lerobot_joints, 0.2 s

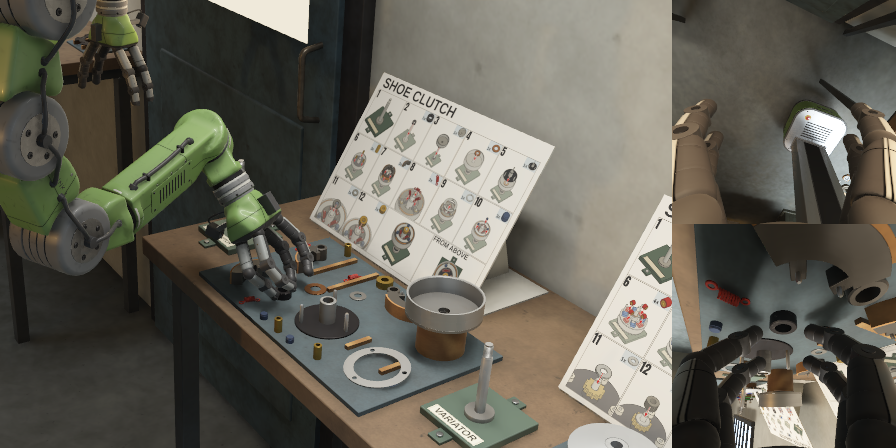R joints -26 -18 29 91 100 121 127, 450 -192 41, 31 -54 -79, 87 50 0, 40, tips 18 -28 146, 18 28 147, -18 28 147, -18 -28 147. L joints 34 -12 85 39 57 -145 134, 442 438 168, 0 0 -100, 34 -94 0, 126, tips 18 74 147, 18 -74 147, -18 -74 147, -18 74 147. Torso joints 788. Base. Camera -272 -1279 762, 54 73 -43, 82 -57 5
{"right_j1.pos": -25.5, "right_j2.pos": -17.7, "right_j3.pos": 29.2, "right_j4.pos": 91.4, "right_j5.pos": 100.3, "right_j6.pos": 120.6, "right_j7.pos": 127.5, "right_grip.pos": 32, "right_thumb_x.pos": 18.4, "right_thumb_y.pos": -27.9, "right_thumb_z.pos": 146.4, "right_index_x.pos": 18.4, "right_index_y.pos": 27.9, "right_index_z.pos": 146.8, "right_middle_x.pos": -18.4, "right_middle_y.pos": 27.9, "right_middle_z.pos": 146.8, "right_ring_x.pos": -18.4, "right_ring_y.pos": -27.8, "right_ring_z.pos": 146.8, "left_j1.pos": 33.5, "left_j2.pos": -12.5, "left_j3.pos": 85.2, "left_j4.pos": 38.5, "left_j5.pos": 57.1, "left_j6.pos": -144.5, "left_j7.pos": 133.5, "left_grip.pos": 100, "left_thumb_x.pos": 18.4, "left_thumb_y.pos": 74.0, "left_thumb_z.pos": 146.6, "left_index_x.pos": 18.4, "left_index_y.pos": -74.1, "left_index_z.pos": 146.5, "left_middle_x.pos": -18.4, "left_middle_y.pos": -74.1, "left_middle_z.pos": 146.5, "left_ring_x.pos": -18.4, "left_ring_y.pos": 74.1, "left_ring_z.pos": 146.5, "t1.pos": 787.5, "forward.pos": 0.0, "left.pos": 0.0, "turn_left.pos": 0.0}

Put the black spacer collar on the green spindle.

{"right_j1.pos": -25.6, "right_j2.pos": -17.4, "right_j3.pos": 28.1, "right_j4.pos": 91.0, "right_j5.pos": 101.2, "right_j6.pos": 119.2, "right_j7.pos": 129.0, "right_grip.pos": 25, "right_thumb_x.pos": 18.4, "right_thumb_y.pos": -22.9, "right_thumb_z.pos": 146.4, "right_index_x.pos": 18.4, "right_index_y.pos": 21.9, "right_index_z.pos": 146.8, "right_middle_x.pos": -18.4, "right_middle_y.pos": 21.9, "right_middle_z.pos": 146.8, "right_ring_x.pos": -18.4, "right_ring_y.pos": -21.8, "right_ring_z.pos": 146.8, "left_j1.pos": 33.5, "left_j2.pos": -12.5, "left_j3.pos": 85.2, "left_j4.pos": 38.5, "left_j5.pos": 57.1, "left_j6.pos": -144.5, "left_j7.pos": 133.5, "left_grip.pos": 100, "left_thumb_x.pos": 18.4, "left_thumb_y.pos": 74.0, "left_thumb_z.pos": 146.6, "left_index_x.pos": 18.4, "left_index_y.pos": -74.1, "left_index_z.pos": 146.5, "left_middle_x.pos": -18.4, "left_middle_y.pos": -74.1, "left_middle_z.pos": 146.5, "left_ring_x.pos": -18.4, "left_ring_y.pos": 74.1, "left_ring_z.pos": 146.5, "t1.pos": 787.5, "forward.pos": 0.0, "left.pos": 0.0, "turn_left.pos": 0.0}
